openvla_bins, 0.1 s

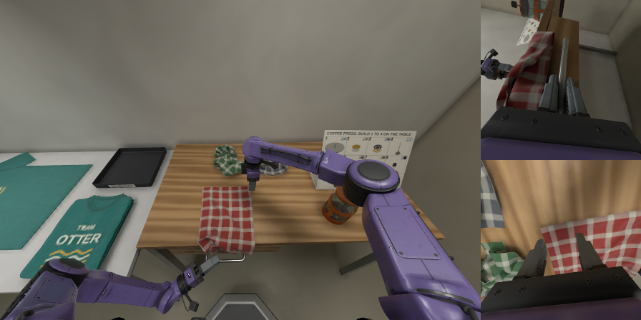R 50 103 726, 0 71 71, 3 71 -71, 52. L -101 421 672, 83 -39 40, 0 71 71, 16. Base. Head 0 45. Camera 1543, 0 -71 -71

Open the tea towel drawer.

128 128 128 128 128 128 141 128 128 128 128 128 128 0 128 128 128 128 128
